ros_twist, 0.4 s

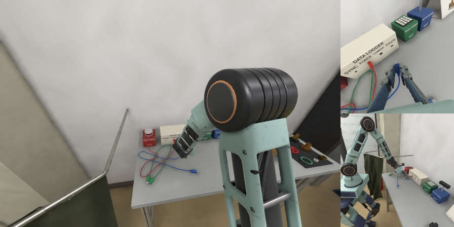R 540 165 82, 69 -6 -72, -9 -100 0, 16. Base. Camera 7 156 657, 83 20 -52, 23 -97 0

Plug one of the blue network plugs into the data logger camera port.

twist: {linear: {x: 0.049, y: 0.038, z: -0.016}, angular: {x: 0.00, y: 0.01, z: 0.86}}
gripper: {position: 0.000}
cmd_vel: {linear: {x: 0.000, y: 0.000}, angular: {z: 0.000}}
